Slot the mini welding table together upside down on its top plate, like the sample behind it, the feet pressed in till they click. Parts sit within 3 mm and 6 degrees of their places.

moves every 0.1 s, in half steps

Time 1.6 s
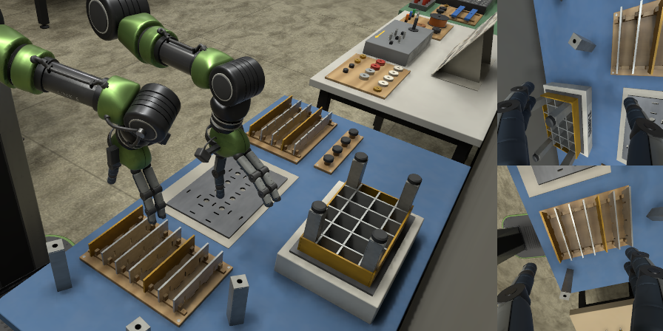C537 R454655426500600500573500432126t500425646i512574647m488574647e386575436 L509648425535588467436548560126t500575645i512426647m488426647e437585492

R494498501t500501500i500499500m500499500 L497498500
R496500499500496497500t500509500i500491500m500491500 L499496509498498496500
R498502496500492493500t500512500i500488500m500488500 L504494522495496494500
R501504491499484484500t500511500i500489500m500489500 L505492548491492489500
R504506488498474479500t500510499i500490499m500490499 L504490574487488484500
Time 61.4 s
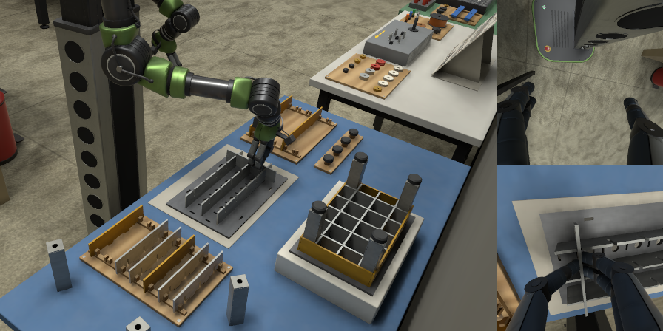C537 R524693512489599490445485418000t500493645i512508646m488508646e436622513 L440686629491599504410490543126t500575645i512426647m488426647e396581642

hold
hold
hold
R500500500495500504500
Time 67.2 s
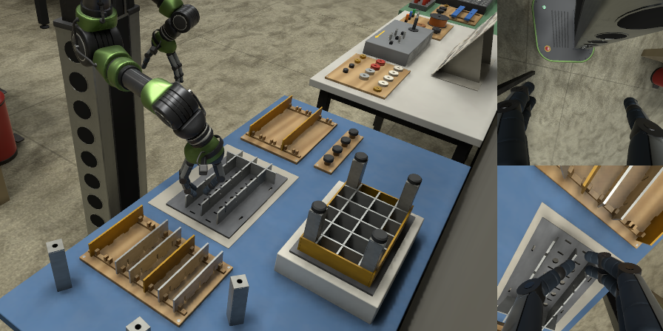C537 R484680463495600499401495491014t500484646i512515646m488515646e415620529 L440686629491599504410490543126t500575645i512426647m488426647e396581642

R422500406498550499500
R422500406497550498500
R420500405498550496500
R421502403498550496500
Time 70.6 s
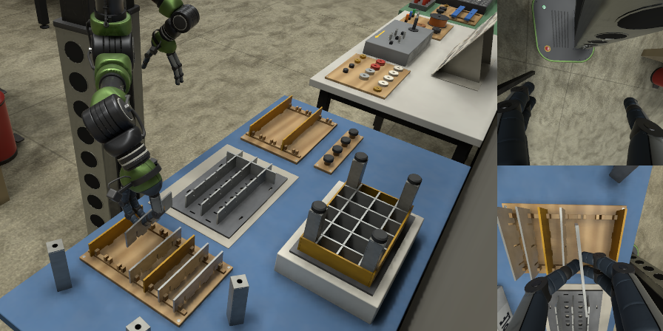C537 R458675433499600500410499544000t500494644i512508646m488508646e425622525 L440685628491599504410490543126t500575645i512426647m488426647e396581642

R568496580502452504500
R570498578502452504500
R568500580502452504500
R568500580500452503500
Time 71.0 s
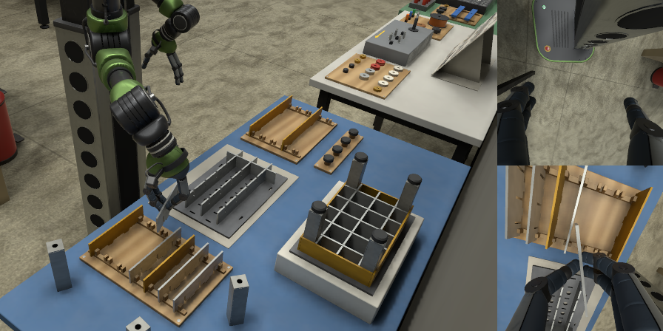C537 R469675445496600499402496518000t500494644i512508646m488508646e422621529 L440686629491599504410490543126t500575645i512426647m488426647e396581642

R568498580502452501500
R568498580503450502500
R568498580503452502500
R568498580502452504500
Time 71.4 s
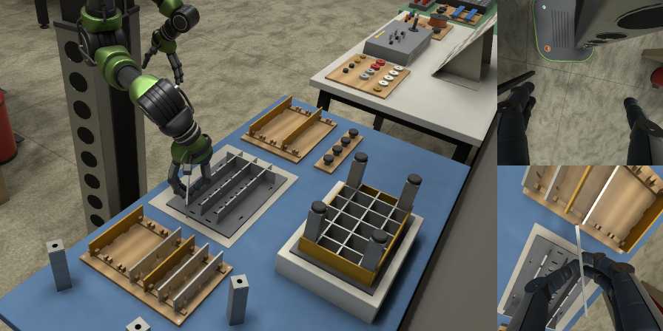C537 R480675458494600498401494491000t500494644i512508646m488508646e418621529 L440686629491599504410490543126t500575645i512426647m488426647e396581642

R568498580500452503500
R570498578500452503500
R570498578502452501500
R570500578503452502500
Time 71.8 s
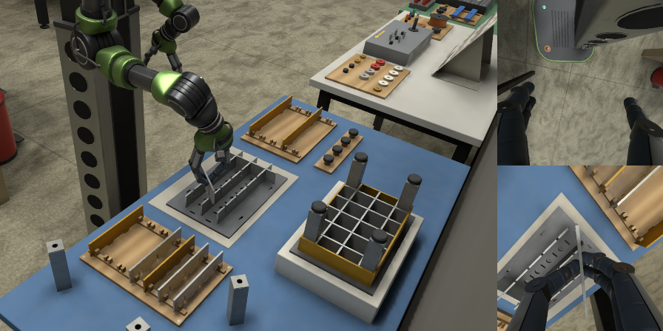C537 R491674471493600496407492465000t500494644i512508646m488508646e415621525 L440686629491599504410490543126t500575645i512426647m488426647e396581642

R570500581503452502500
R570500581502450504500
R570498581502450504500
R568498580502452504500
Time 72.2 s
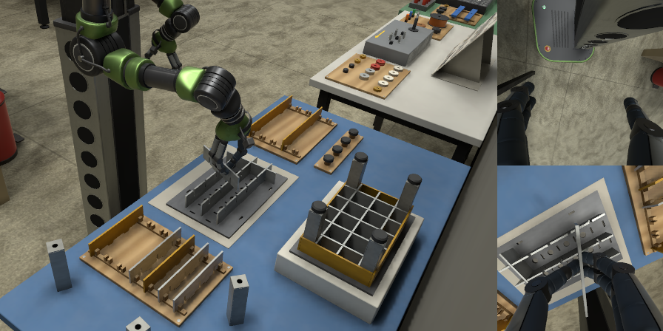C537 R502675484492600495420490441000t500494644i512508646m488508646e418622519 L440686629491599504410490543126t500575645i512426647m488426647e396581642

R570498578502452504500t500523486m500477488
R568500577502454504500
R561512570503458502500
R552528558503464502500
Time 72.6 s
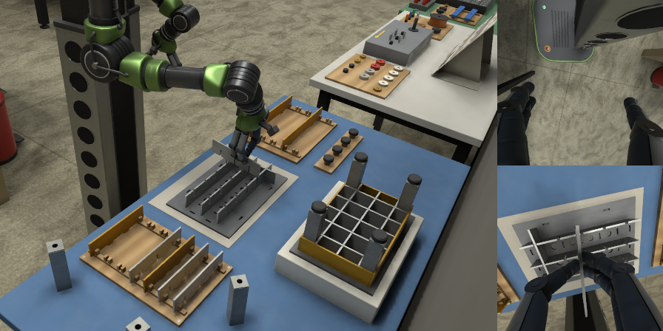C537 R513675496491599493438489423000t500494644i512508646m488508646e426622514 L440686629491599504410490543126t500575645i512426647m488426647e396581642

R534542539502476501500
R518544520
R504532508
hold
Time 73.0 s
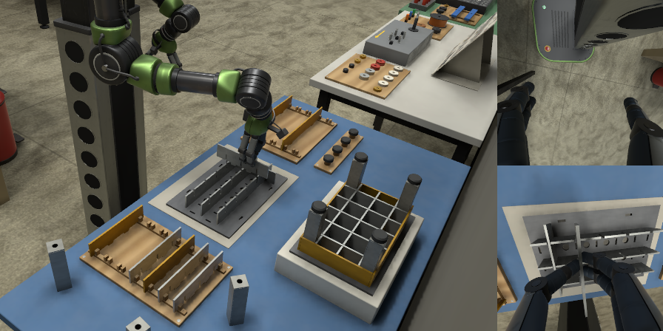C537 R517682501491599492446489416000t500494644i512508646m488508646e429622513 L440686629491599504410490543126t500575645i512426647m488426647e396581642

hold
R500500500
R500500500
hold
R500502500
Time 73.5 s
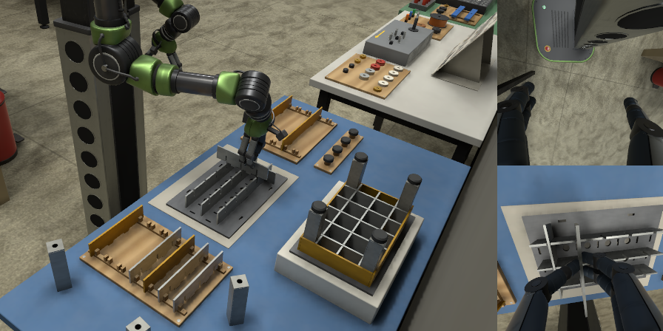C537 R517683501491599492446489416000t500494644i512508646m488508646e429622513 L440686629491599504410490543126t500575645i512426647m488426647e396581642

R500508500497502500500
R501516498
R502522501
R500524500
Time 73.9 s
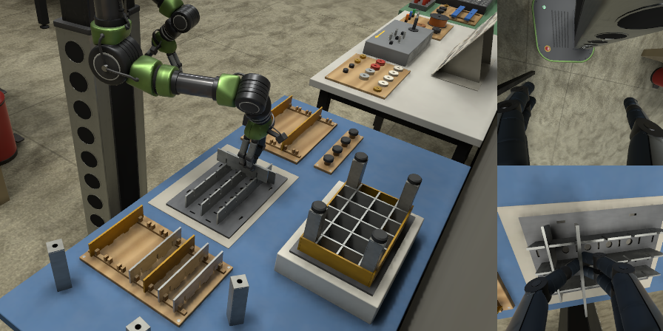C537 R517685501491599491446488417000t500494644i512508646m488508646e429622513 L440686629491599504410490543126t500575645i512426647m488426647e396581642

R500524500
R500522500
R500522500
R500516500
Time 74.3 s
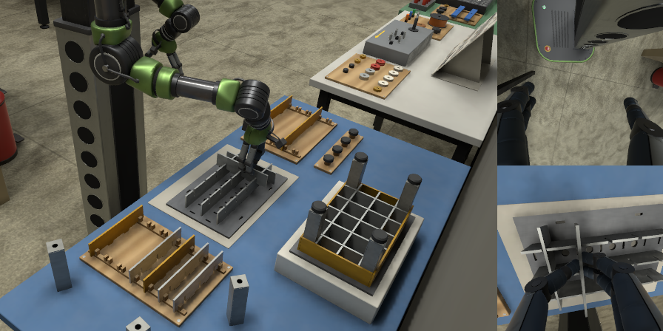C537 R517689501491599491446488417000t500494644i512508646m488508646e430622513 L440686629491599504410490543126t500575645i512426647m488426647e396581642

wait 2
R500500500
hold
Rt500523487i500478489m500477487
R500500500
R500506500503500500500
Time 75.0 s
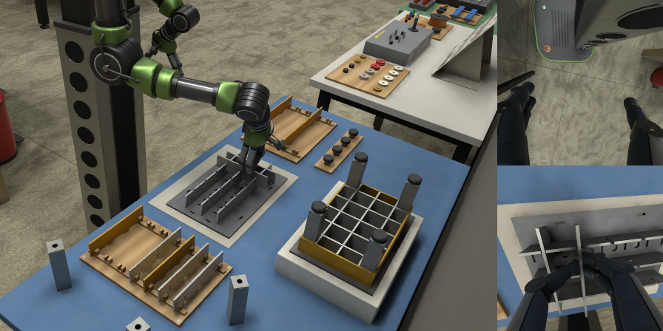C537 R517690501491599491446488417000t500493645i512508646m488508646e430622513 L440686629491599504410490543126t500575645i512426647m488426647e396581642

R500512500
R500514500504500498500
R500512500
R500508500496500502500
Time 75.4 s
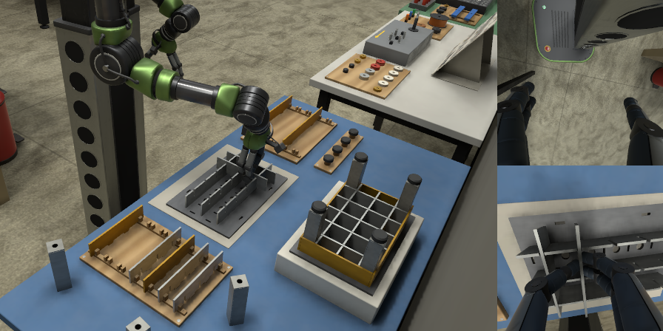C537 R517692501492599493445490417000t500493645i512508646m488508646e430622513 L440686629491599504410490543126t500575645i512426647m488426647e396581642

R500504503490500508500
R502502501492500504500
R500504500500500500500
hold
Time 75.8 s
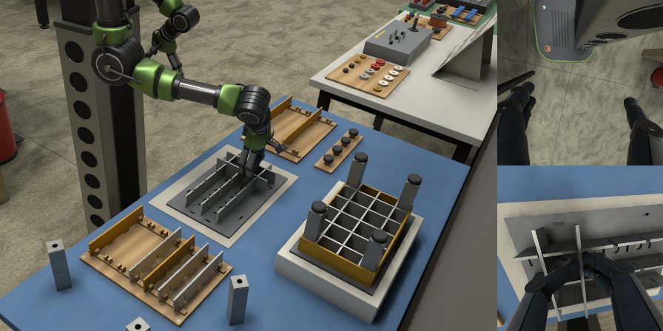C537 R517693501490599489446486417000t500493645i512508646m488508646e431622513 L440686629491599504410490543126t500575645i512426647m488426647e396581642

R498502499504500498500
hold
hold
hold
R500502500t500512494i500489495m500488494
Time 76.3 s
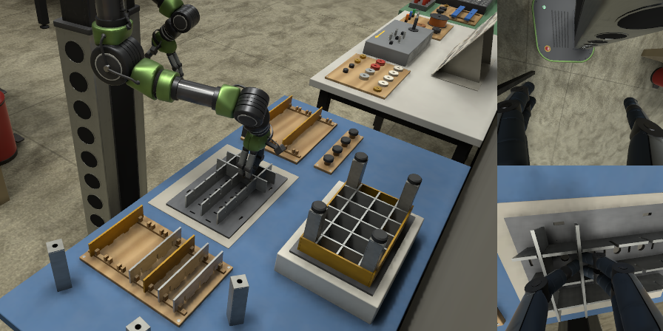C537 R517694501491599491446488417000t500493645i512508646m488508646e431622513 L440686629491599504410490543126t500575645i512426647m488426647e396581642

Rt500499500i500499500m500499500
Rt500499500i500501500m500501500
Rt500498500i500503500m500503500
R500492500t500497500i500504500m500504500
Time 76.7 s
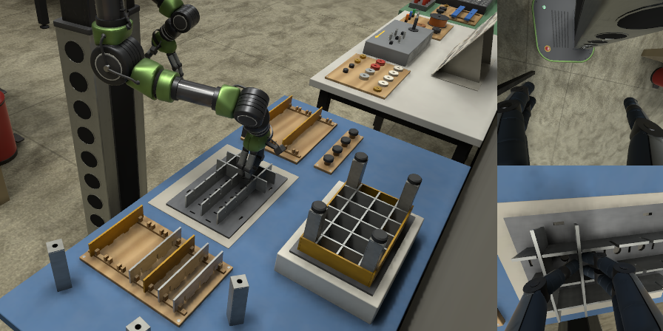C537 R517694501491599491446488417002t500491645i512510647m488510647e431622513 L440686629491599504410490543126t500575645i512426647m488426647e396581642

R500480500t500494500i500506500m500506500
R498450499t500494500i500504500m500504500
R495428494500504500500
R479426471501516498500
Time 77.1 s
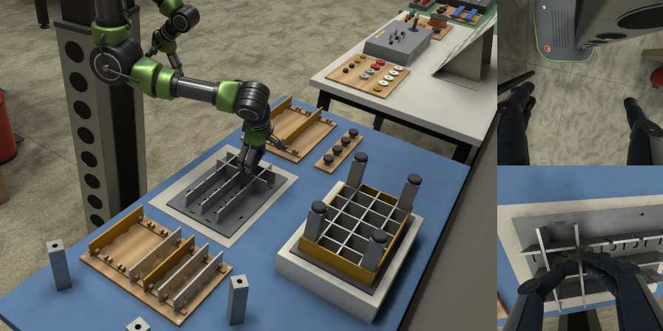C537 R517688501491599491445488417013t500485645i512515647m488515647e430622513 L440686629491599504410490543126t500575645i512426647m488426647e396581642

R462444446500530497500
R447468426500542497500
R439486416500548497500
R437496412500550497500
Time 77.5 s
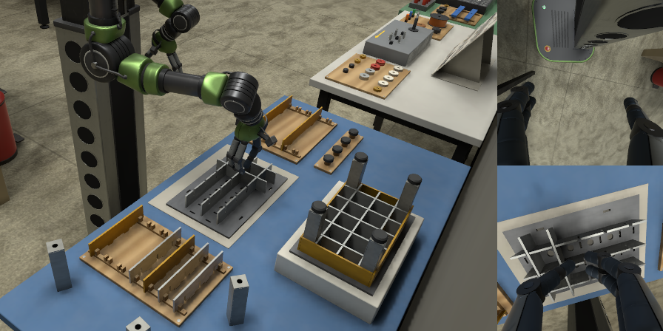C537 R510681491491599493430489429014t500484645i512515647m488515647e423622515 L440686629491599504410490543126t500575645i512426647m488426647e396581642

R437500412500550497500
R437500412498550496500
R439500413498550496500
R439500413498550496500
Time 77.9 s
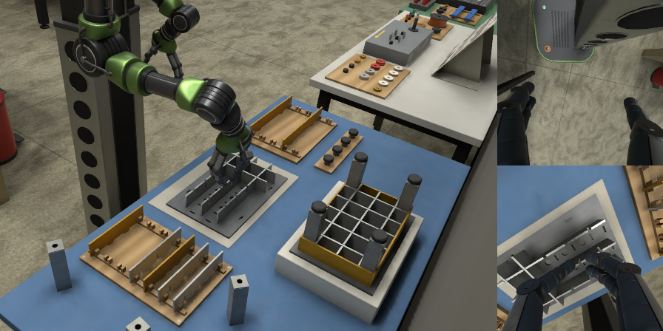C537 R500680477492600496413491451014t500484645i512515647m488515647e419622520 L440686629491599504410490543126t500575645i512426647m488426647e396581642

R437500412498550496500
R437500412498550496500
R437500412498550496500
R440500411500550497500
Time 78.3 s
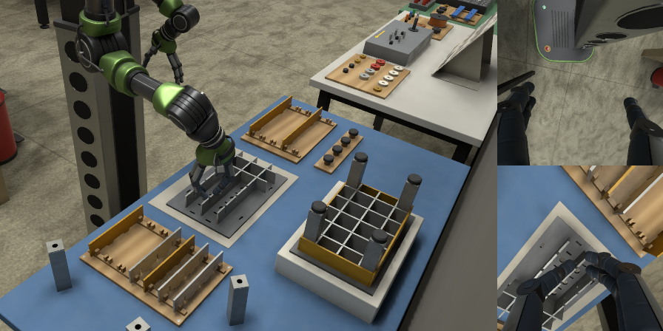C537 R490680463494600498403494477014t500484645i512515647m488515647e419621524 L440686629491599504410490543126t500575645i512426647m488426647e396581642

R439502413500550497500
R440502411500550497500
R437500412498550496500
R439500410498548496500
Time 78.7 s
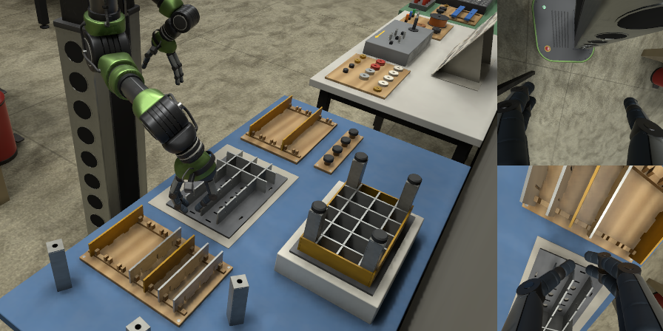C537 R480681449496600500400496505014t500484645i512515647m488515647e422622524 L440686629491599504410490543126t500575645i512426647m488426647e396581642

R437500412498548496500
R439500413500550497500
R437500412498550499500
R439500413498550499500
